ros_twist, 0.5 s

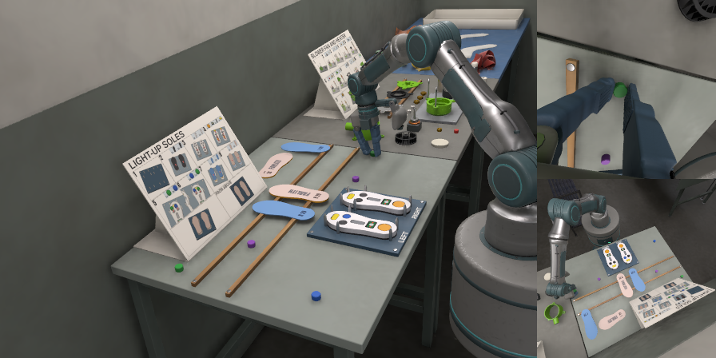R 600 -276 816, -17 -4 -98, -97 -19 17, 20. Base. Camera -283 1122 1594, 63 -62 -46, -73 -67 -10

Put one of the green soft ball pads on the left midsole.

twist: {linear: {x: -0.008, y: 0.014, z: 0.081}, angular: {x: 0.00, y: 0.00, z: 0.00}}
gripper: {position: 0.016}
cmd_vel: {linear: {x: 0.000, y: 0.000}, angular: {z: 0.000}}
